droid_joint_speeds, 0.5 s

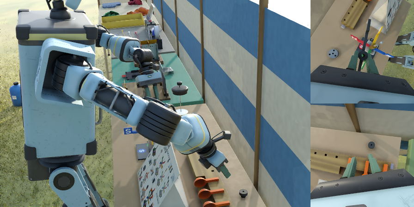R joints 77 56 -108 101 -143 40 62, 478 -309 822, 49 9 -87, 20 -98 1, 36. L joints 74 59 -88 118 -94 53 -31, 367 170 934, 3 -51 -86, -100 -9 2, 24. Torso joints 515. Base. Camera -43 -1413 1644, 23 88 -41, 96 -28 -7

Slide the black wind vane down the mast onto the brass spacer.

[0.00, 0.00, 0.00, 0.00, 0.00, 0.00, 0.00, 0.67, 0.13, -0.18, -0.03, 0.06, 0.16, 0.18, -0.23, 0.87, 0.000, 0.000, 0.000, 0.000]
